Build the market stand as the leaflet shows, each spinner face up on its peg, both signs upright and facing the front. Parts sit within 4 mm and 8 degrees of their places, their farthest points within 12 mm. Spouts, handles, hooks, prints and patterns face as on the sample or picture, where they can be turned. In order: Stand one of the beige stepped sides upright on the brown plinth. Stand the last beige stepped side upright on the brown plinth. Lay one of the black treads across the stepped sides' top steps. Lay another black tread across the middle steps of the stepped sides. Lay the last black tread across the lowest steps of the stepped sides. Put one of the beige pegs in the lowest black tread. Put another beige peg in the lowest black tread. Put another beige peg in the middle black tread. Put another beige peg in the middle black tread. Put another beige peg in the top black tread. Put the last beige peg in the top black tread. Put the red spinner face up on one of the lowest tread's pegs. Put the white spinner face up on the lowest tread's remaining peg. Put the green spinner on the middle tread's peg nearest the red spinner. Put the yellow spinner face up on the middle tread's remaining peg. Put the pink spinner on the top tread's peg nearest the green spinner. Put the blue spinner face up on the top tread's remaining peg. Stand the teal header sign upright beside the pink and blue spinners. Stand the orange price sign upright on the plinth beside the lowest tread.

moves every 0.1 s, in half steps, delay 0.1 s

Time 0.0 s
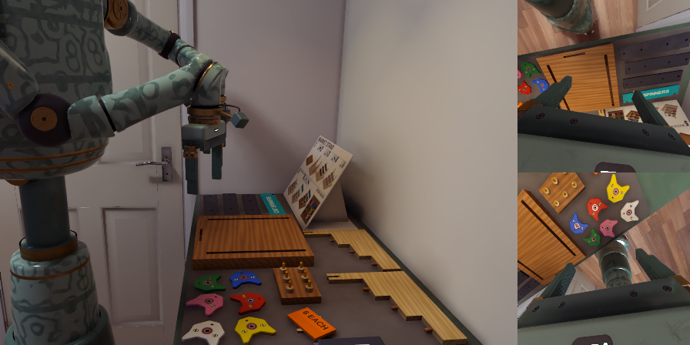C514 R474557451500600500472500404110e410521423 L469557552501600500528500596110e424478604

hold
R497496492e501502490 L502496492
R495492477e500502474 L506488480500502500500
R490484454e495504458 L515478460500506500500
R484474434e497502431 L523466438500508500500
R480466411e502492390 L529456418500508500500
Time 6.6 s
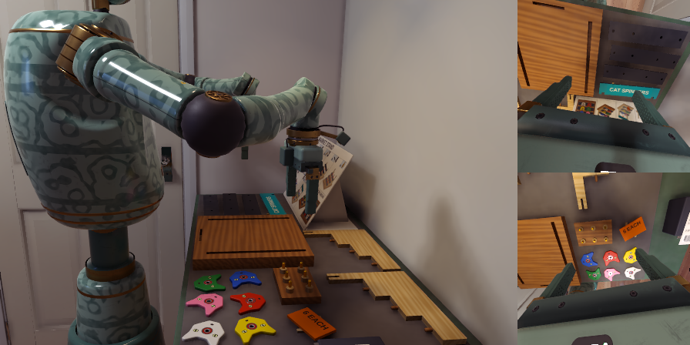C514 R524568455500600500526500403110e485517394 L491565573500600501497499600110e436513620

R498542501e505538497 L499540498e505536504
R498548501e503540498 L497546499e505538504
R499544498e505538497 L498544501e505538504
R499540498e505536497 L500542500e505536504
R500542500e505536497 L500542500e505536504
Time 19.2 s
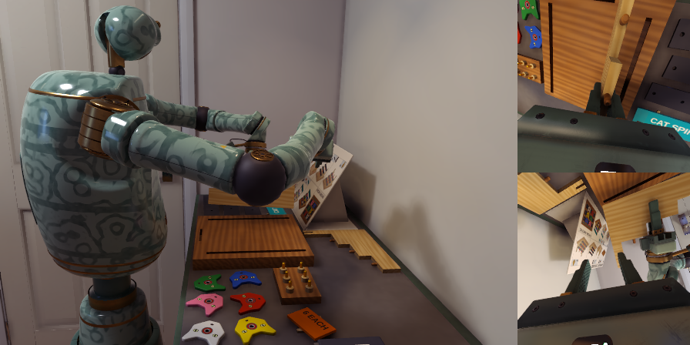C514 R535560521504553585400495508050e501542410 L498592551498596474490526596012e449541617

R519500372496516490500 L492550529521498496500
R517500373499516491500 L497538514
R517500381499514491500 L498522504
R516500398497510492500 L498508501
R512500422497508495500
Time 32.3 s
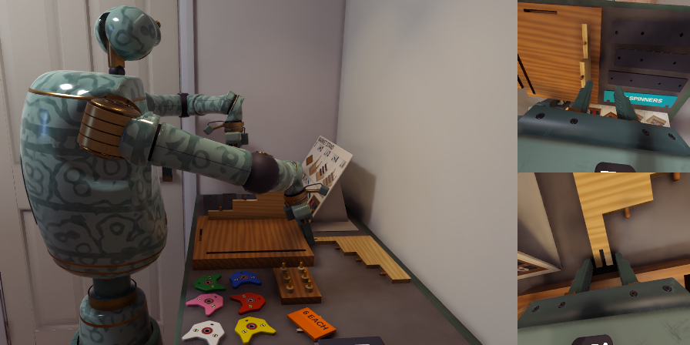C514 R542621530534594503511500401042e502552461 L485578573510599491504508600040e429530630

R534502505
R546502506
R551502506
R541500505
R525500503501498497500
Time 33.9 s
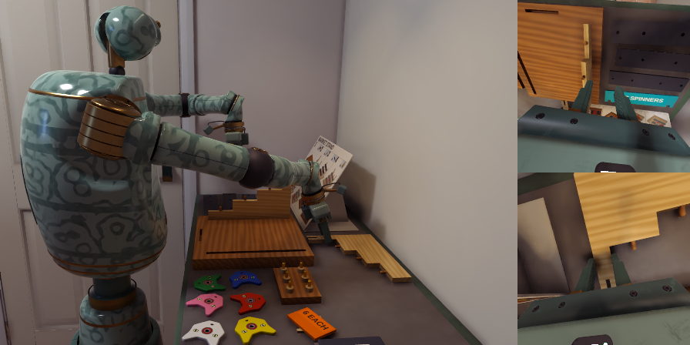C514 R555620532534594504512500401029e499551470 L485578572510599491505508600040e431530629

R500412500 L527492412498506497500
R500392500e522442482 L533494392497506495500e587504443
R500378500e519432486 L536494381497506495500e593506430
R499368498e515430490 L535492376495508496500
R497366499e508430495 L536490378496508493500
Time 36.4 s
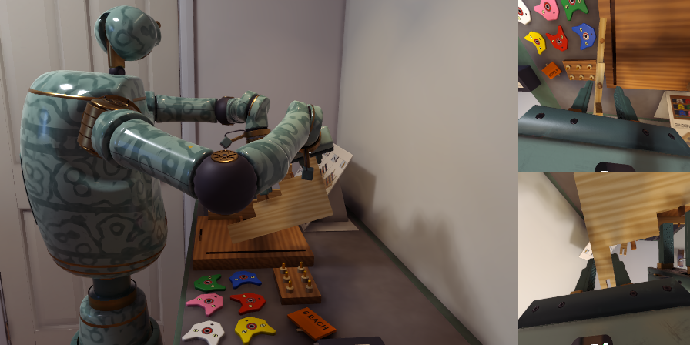C514 R534554497522554582405530506029e488539389 L508574497518597482521514597040e476529575

R494526487511510510500 L501500502
R498524497
R497512499
hold
hold
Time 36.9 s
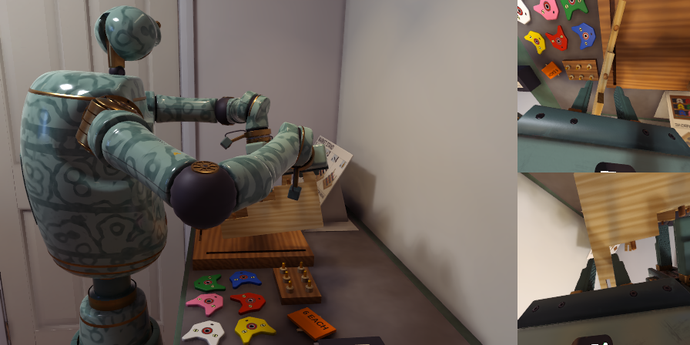C514 R533559493526547584404521518029e483541384 L508574497518597482521514597040e476530575

R498498501500502500500
hold
hold
hold
L501510497
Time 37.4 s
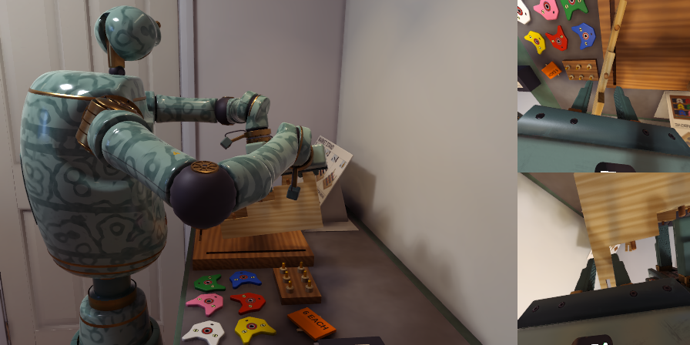C514 R533559493527547584404522519029e483541384 L508574497518597482521514597040e476530575

L504524495499502498500
L505536492
L506544491501500497500
L508548490501500497500
L508546490
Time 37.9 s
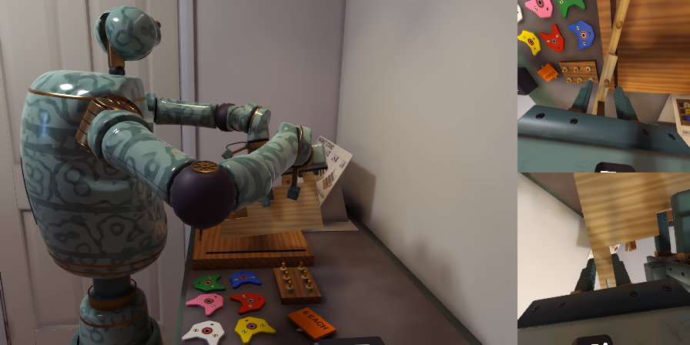C514 R533559493527547584404522519029e483541384 L510582495519596482522513597040e476535574

L506536491
L504528495
L502516499
hold
hold
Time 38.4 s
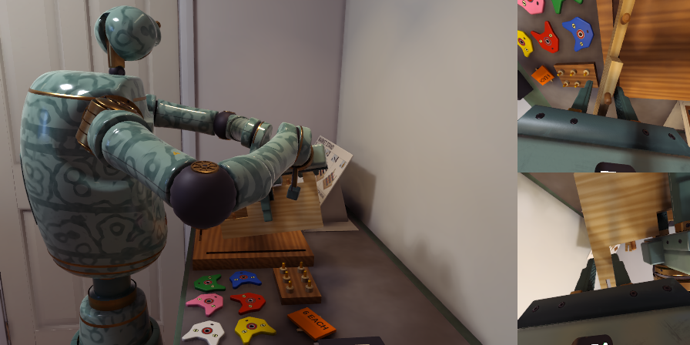C514 R533559493527547584404522519029e483541384 L511590494520596482522514596040e475541572

hold
hold
L497498499500500500460
hold
hold
L500500500
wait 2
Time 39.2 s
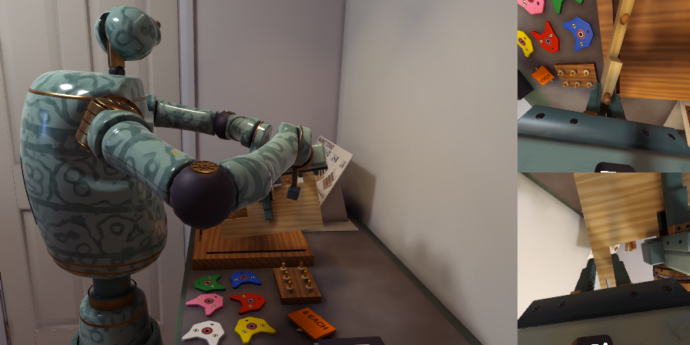C514 R533559493527547584404522519029e483541384 L511590494520596482522514596011e475541572

hold
R498500501501500502521
hold
hold
R499498498
R497494492
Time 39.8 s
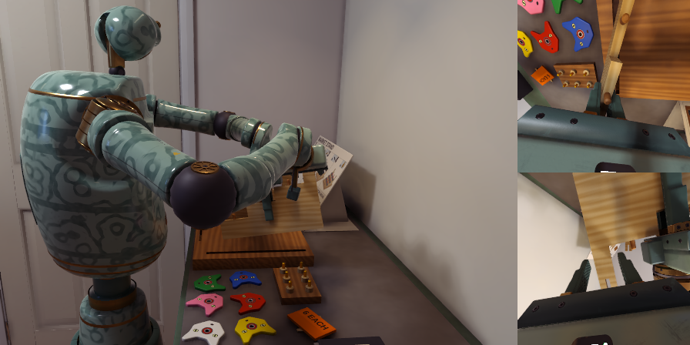C514 R533559494527547584404521519050e483541384 L511590494519596482522514596012e475541572

R493490481499498498500
R488484465497494495500 L496500500501496502500
R483482451493486493500 L489504502502490506500
R482490450487472487500 L481510507504482514500
R483506459480456480500 L472516513507470522500
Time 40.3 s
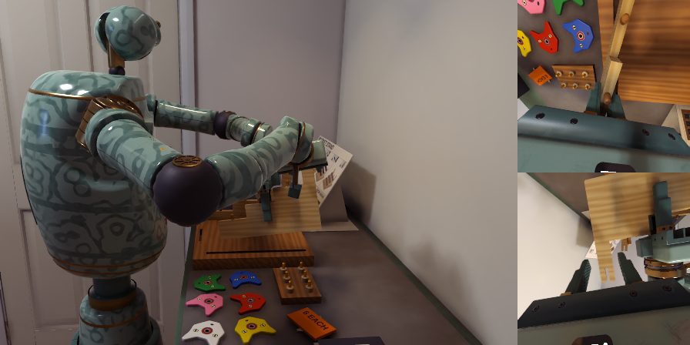C514 R530556485523549584404526511050e478538380 L510591494517597484517514598012e475540571

R487518468477446474500 L468528513508466524500
R488524474476442473500 L470542512508468524500
R490526473473440472500 L478548509506476517500
R490528473473440472500 L489540505503488508500
R490528473473442472500 L496526500e496524498
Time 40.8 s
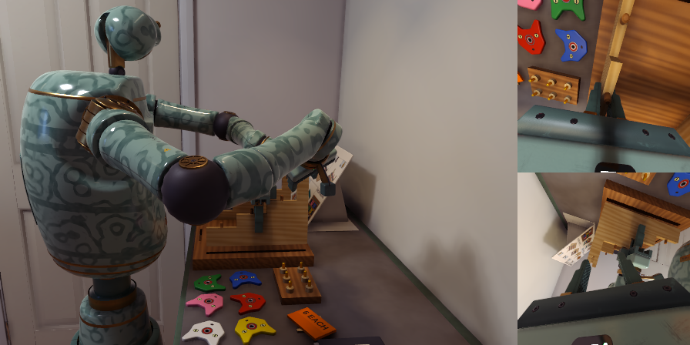C514 R527561477495565576421544458050e480539382 L503601497502600492489508599012e476541569

R492526472473442472500 L498510501500500500500
R492526469473442472500
R494526468475442471500
R494528468475442471500 L499498498
R497528469473442472500
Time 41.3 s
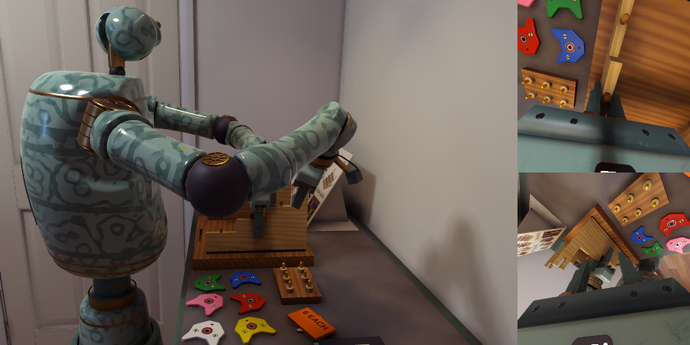C514 R526569469480584551468544416050e487539388 L503604497501600492489508599012e475544569

R499526468472442470500
R500524469472442470500
R500524469473444472500
R500524469473444472500
R501522471476448473500
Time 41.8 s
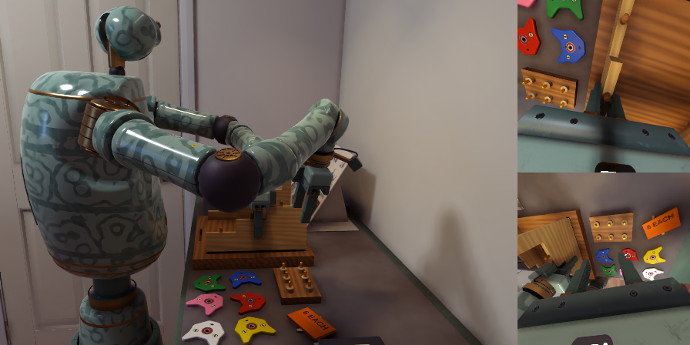C514 R526576460486597519526522406050e491538393 L503604497501600492489508599012e475544568

R503516475479454478500
R502512480483464485500
R501508487488476489500
R500504493493486493500
hold
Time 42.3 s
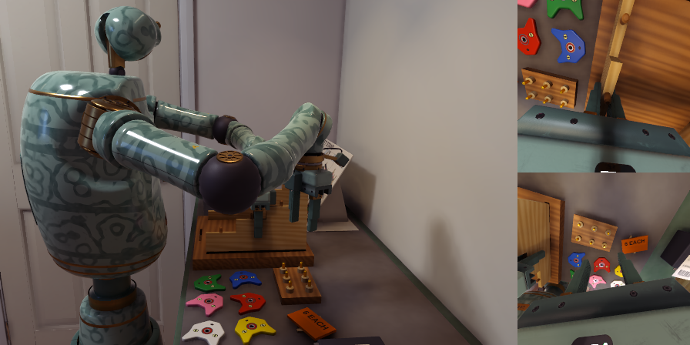C514 R526580455499600500558501419050e491539393 L503604497501600492489508599012e475544568

hold
hold
L501504502
L501510502
L501512502
L498508501
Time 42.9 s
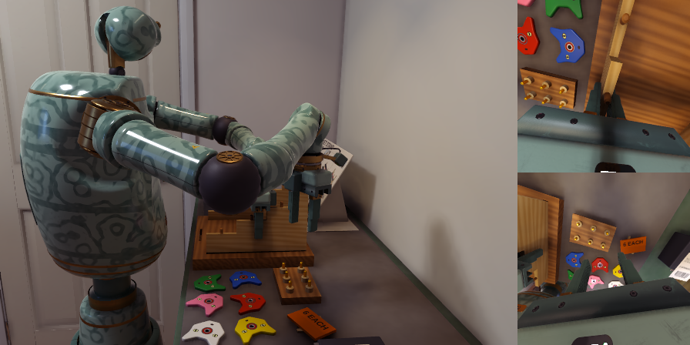C514 R526580455499600500560500420050e491539393 L504605497501600492489508599012e475545568

L498504504
L499504506
L497504507
R500500500 L497504507503500501500
L498506504507500500500
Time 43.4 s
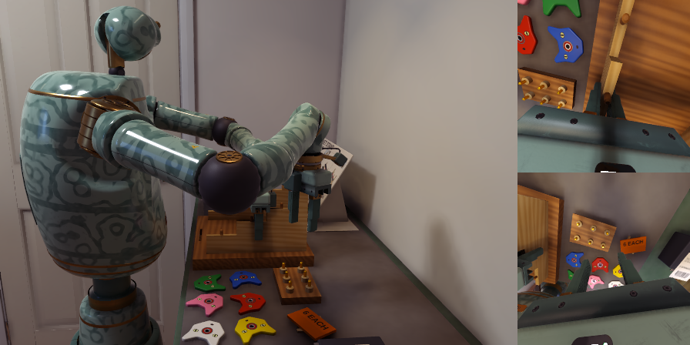C514 R526580455499600500559500420050e491539393 L504606498502600491489509599012e475545569

L498506501510500501500
L499510498513500501500
L500514496513500501500
L499518498
L500524500
